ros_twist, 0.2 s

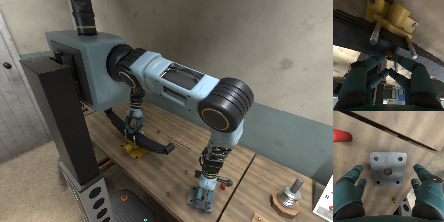R 195 -471 60, 0 1 -100, -93 -37 0, 106, tips 18 -61 131, 19 61 131, -19 61 131, -19 -61 131. L 198 1 142, -38 -18 -91, 43 -90 0, 10, tips 19 13 130, 19 -13 131, -19 -5 128, -19 5 128. Base. Camera -245 -627 740, 64 56 -52, 66 -75 2

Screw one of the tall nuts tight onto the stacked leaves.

right_twist: {linear: {x: 0.000, y: 0.000, z: 0.000}, angular: {x: 0.00, y: 0.00, z: 0.00}}
right_gripper: {position: 0.106}
right_thumb: {thumb_x: 0.000, thumb_y: 0.000, thumb_z: 0.000}
right_index: {index_x: 0.000, index_y: 0.000, index_z: 0.000}
right_middle: {middle_x: 0.000, middle_y: 0.000, middle_z: 0.000}
right_ring: {ring_x: 0.000, ring_y: 0.000, ring_z: 0.000}
left_twist: {linear: {x: -0.003, y: 0.007, z: 0.000}, angular: {x: 0.05, y: 0.00, z: -0.40}}
left_gripper: {position: 0.000}
left_thumb: {thumb_x: 0.000, thumb_y: 0.000, thumb_z: 0.000}
left_index: {index_x: 0.000, index_y: 0.005, index_z: 0.000}
left_middle: {middle_x: 0.000, middle_y: 0.000, middle_z: 0.000}
left_ring: {ring_x: 0.000, ring_y: 0.000, ring_z: 0.000}
cmd_vel: {linear: {x: 0.000, y: 0.000}, angular: {z: 0.00}}
